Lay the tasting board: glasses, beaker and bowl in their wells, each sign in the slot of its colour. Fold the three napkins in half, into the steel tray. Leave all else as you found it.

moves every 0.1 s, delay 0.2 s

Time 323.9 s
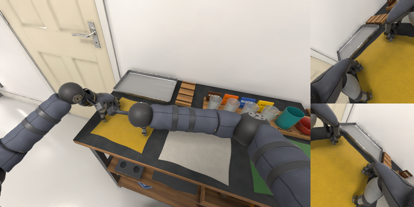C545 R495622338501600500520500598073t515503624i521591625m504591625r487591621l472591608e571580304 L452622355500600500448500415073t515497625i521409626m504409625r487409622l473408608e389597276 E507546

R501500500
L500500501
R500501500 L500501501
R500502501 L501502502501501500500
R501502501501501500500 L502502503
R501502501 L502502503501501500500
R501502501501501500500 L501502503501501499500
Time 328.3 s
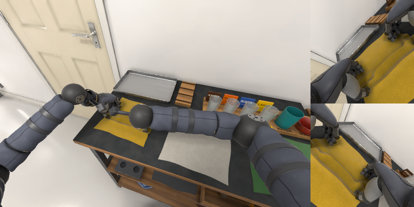C545 R496624340500600502522498597051t516516624i521581625m504583625r487581621l472583609e570581303 L453624358501600502446502416052t515485624i521419625m504417625r487419622l472417610e390598277 E507546

Rt501523496i500490499m500494499r500497500 L498505498t502475496i500512499m500508499
R500505499t503533491i500483498m500491498r500498500 Lt503465491i500517497m500510498
R501504502t503532490i500484497m500489498r500496500l500497500 Lt503467490i500515497m500511498r500503500l500503500
Rt501516495m500490499r500493500l500494500 L500504501t501486495m500511499r500507500l500507500
R501503499t499498502i500496499r500492500l500492500 L500504499t499504503i500502500m500508500r500508500l500508500
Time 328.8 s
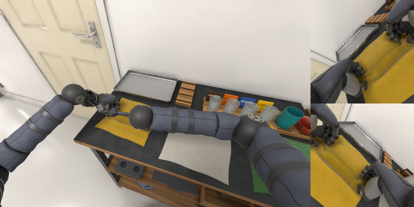C545 R496625339500600502522499598018t517540619i521569624m504577624r487577621l472579609e571582303 L453625357501600502446502416016t517459619i521434624m504422624r487424622l472422610e390598277 E507546

R500504498t499490506i500501502m500495501r500492500l500492500 L498504498t498510505i500500501r500507500l500507500
Rt499488506i500503502m500497501 Lt498511505i500498501m500503501r500505500
Rt499491504r500496500l500496500 L499505499t499509503i500497501r500504500l500503500
R499506498t499494502i500503501m500496501r500497500l500497500 Lt500507502i500497501
Rt499495502i500503501 Lt500505502l500502500
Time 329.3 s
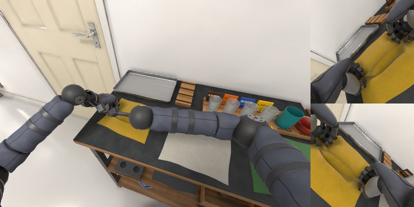C545 R496625340500600502522498598014t516539622i521564624m504572624r487567621l472569609e571582303 L453625358501600502446503416014t516462621i521437624m504428624r487434622l472432610e390598277 E507546

Rt499494502m500497501 Lt500505502i500497501
R500506498r500499500l500499500
Rt499494501r500499500l500499500 Lt500505501
hold
Rt499494501i500501500r500499500 Lt499506501
hold
Rt500500501i500499500m500496500 Lt500500501i500501500m500503500
Rt501510497i500493498m500493499 Lt501490497i500506499m500506499
Rt502520492i500488496m500490497 Lt502480492i500511497m500509498
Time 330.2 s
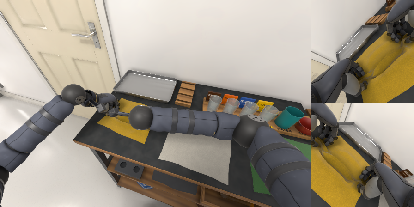C545 R496625340500600503522497598019t516536623i521567625m504571625r488563621l472566609e571581303 L453625358501600503446503416020t516466623i521435625m504429625r487436622l472434610e390598277 E507546

Rt503523490i500487496m500488497 Lt503476490i500513496m500511498r500501500l501501499
R499506498t502515493l501499500 Lt502484493r500502500
Li499509497m500508498l500502500
Rt502512494i499490497m500491498r500498500l500498500 Lt501487494i499511497r500503500l500502500
R499504498t502513494l500498500 Lt501486493m501507498l500503500
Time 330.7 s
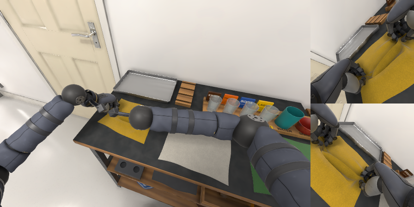C545 R496625340500600503522497598001t517548619i521561623m504567624r488563621l472565609e570582303 L453625358501600503446503416001t517453619i521440624m504434624r487437622l473435609e390598277 E507546

L498504499i500512496r500502500
R500503498i499489496m500491498r500499500l500499500 Lt502485493i500513496m501507499r500502500l500502500
Rr500499500l500499500 L498504499
Rt502514493i499488496l500499500 L499503498m500507498l500501500
R500502498r500499500l500499500 Lt501484492i499514495m500508497r500502500l500502500
hold
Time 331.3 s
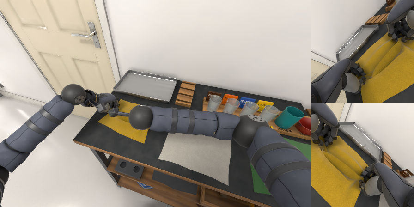C545 R496625339500600502522498598000t516548619i521561624m504565624r488561621l472563609e571582303 L453625357501600502446503416000t517453620i522440624m505437624r487441622l472439609e390598277 E507546

Ri500487496m501491498r500499500l500499500 L498503499
Rt502515492r500499500l500499500
hold
Rt502516492i499486495m500493498r500499500l500499500
Rr500499500l500499500
Ri499485495
Rt502517492r500499500l500499500
R500501500 L499502499
R500499500r500499500 L499499499
R500495500t502518491i500484494m501492497r500499500l500499500 L499496499t501484492m500508498
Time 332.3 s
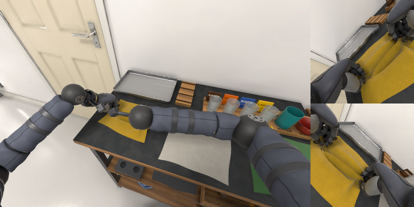C545 R496625339500600502522498598000t516547620i521562625m504561624r488558621l472560609e571582303 L453625357501600502446502416000t517453620i522439625m504437624r487443622l472440609e390598277 E507546

R500490500r500499500 L499491499i498515495
R500486500 L500486500l500501500
R500483500r500499500 L500484500t501483492i499516495m500506498r500501500
R500482500 L500483500t502482491i500516494
R500482500 L500482500r500502500l500501500
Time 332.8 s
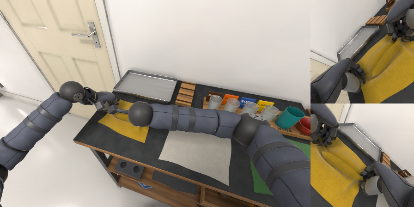C545 R496621339500600501522499598000t517548621i522562625m505562625r488557621l472559609e571580304 L453621357500600501446501416000t517453620i520440625m504441624r487443622l472441609e390597278 E507546

R500482500 L501482500t502481491i499517494m501506498l500502500
R500482500e500486504 L501483500501499500500
R500481500501499500500e502477506 L500483500501499499500
R500481501502498499500e502472507 L499482500502499499500t501480490i498518493m500507497r500501500
R501482502503498499500e503473506 L499482501502498499500l500501500
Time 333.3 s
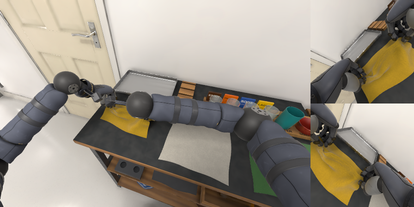C545 R496611339500600501522499598000t517548621i522562625m505562625r488556621l472559609e570575305 L453612357501600502446502416000t517453621i522440626m504441625r487445622l472443609e390594281 E507546

R501483504503498500500e503476504 L500483502502498498500
R501483506502498500500e504483502 L500483503502498498500
R501484507502498499500e501487502 L500483504502498499500r500501500
R501485509503498499500 L499484505502498499500m500508497
R501485511503498500500 L499485507502498498500
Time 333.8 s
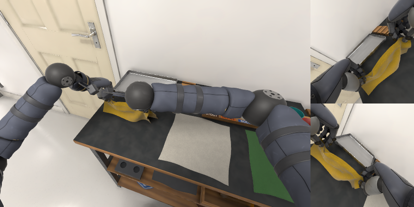C545 R496602341501600506518494598000t517548621i522562625m505562625r488556621l472559609e572562308 L453602358503600506449507414000t517453621i521439626m504441625r488445622l472444609e390591283 E507546

R501486512502498500500 L499485508503498498500i499519493
R501489511502498500500 L499487507
R501491509502499500500 L499489506502499499500
R501493506502499500500 L500492505t502479489l500501500
R500495504 L500495503501499500500
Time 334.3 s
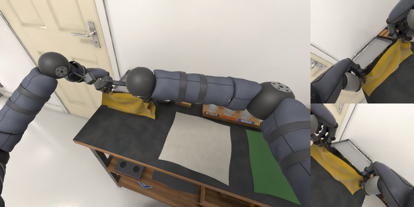C545 R497593347501599510514489598000t517548621i522562625m505562625r488556621l472559609e573557308 L452593362506599510452511413000t517453621i521440626m503442625r488446622l472444609e391589286 E507546

L500498501
hold
L500500500
hold
hold
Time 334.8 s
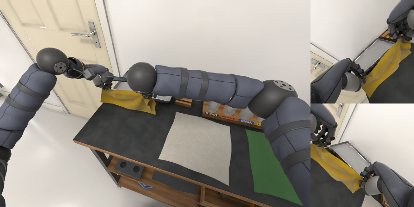C545 R497591349501599512514488598000t517548621i522562625m505562625r488556621l472559609e573556308 L452591363506599511453513412000t517453621i521440626m503442625r488446622l472445609e391589287 E507546

hold
hold
hold
hold
hold
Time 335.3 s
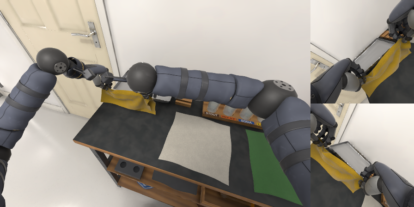C545 R497591349501599512514488598000t517548621i522562625m505562625r488556621l472559609e573556308 L452591363506599511453513412000t517453621i521440626m503442625r488446622l472445609e391589287 E507546

hold
hold
hold
hold
R502500505501500499500 L502500505501500499500
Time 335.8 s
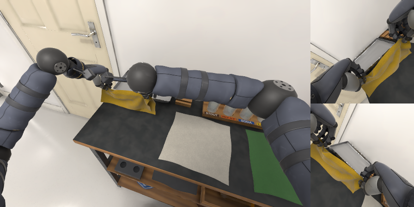C545 R497591349501599512514488598000t517548621i522562625m505562625r488556621l472559609e573556308 L452591363506599511453513412000t517453621i521440626m503442625r488446622l472445609e391589287 E507546

R504500511502500499500 L504500512
R507500519503500500500 L506499519502500499500
R509500525504500500500 L508499525504500498500
R511500531505500499500e506496499 L511500530505500498500
R512499534506500499500 L512500534505500498500
R513499535506500499500 L511499536505500497500
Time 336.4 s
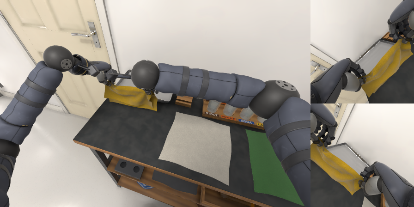C545 R499591357502599516513484598000t517548621i522562625m505562625r488556621l472559609e574556308 L454591371508599515454517413000t517453621i521440626m503442625r488446622l472445609e395589291 E507546

R513500535505500500500 L512500536505500497500
R512499536506500500500 L512500536506499498500
R512499536506500499500e500498500 L512500535506499498500
R512500535506500499500e497498501 L511499535505500497500
R511499535506500500500e496500501 L511500536505500497500
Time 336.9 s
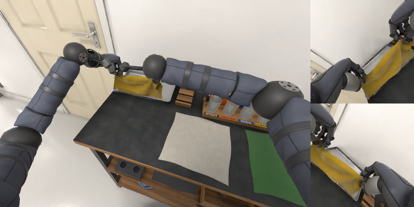C545 R506591376504597526513474596000t517548621i522562625m505562625r488556621l472559609e576556308 L461591391513596523455526415000t517453621i521440626m503442625r488446622l472445609e407590301 E507546

R511501535506500499500e493504501 L511501536506500497500r500501500
R512502535506500499500e493503501 L512502536506500498500
R512503535507500500500e491504502 L511502536506499498500
R511503536506500500500l500499500e487505502 L511504536505499497500
R511504536504500500500e483503502 L511504536504500498500
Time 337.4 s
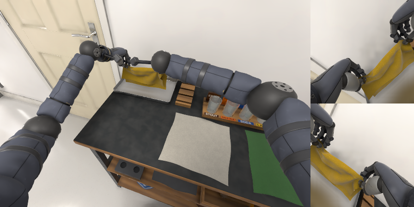C545 R513592396506593535513464592000t517548621i522562625m505562625r488556621l472559609e573557308 L468592411517593532456536418000t517453621i521440626m503442625r488447622l472445609e419587309 E507546

R511505535503500500500e480501502 L510505535503500499500
R510505532 L510504532
R508503528 L509504529
R506502521 L506502522
R504502514 L504502514
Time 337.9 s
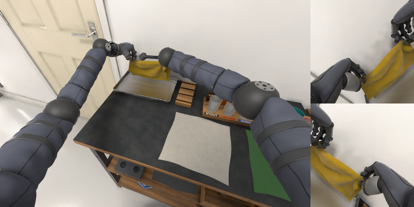C545 R519594415506591541512458590000t517548621i522562625m505562625r488556621l472558609e563557309 L474594430520591537457542420000t517453621i521440626m503442625r488447622l472445609e435577318 E507546

R501503506 L502503506
R499506500 L500505500
R499510497 L499510497
R499512496 L498512496
R498514493 L498514494
